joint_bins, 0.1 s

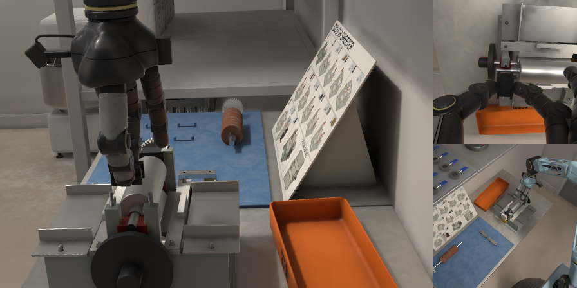R joints 51 42 29 89 -23 55 -110, 689 -387 221, 0 1 -100, -8 100 1, 20, tips 0 -23 175, 30 95 176, 0 20 177, -30 94 177. Torso joints 540. Camera 892 -1083 503, -12 93 -35, 99 12 -4

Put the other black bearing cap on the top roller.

128 128 128 128 128 128 128 9 128 128 128 128 128 128 128 128 128 128 128 128 128
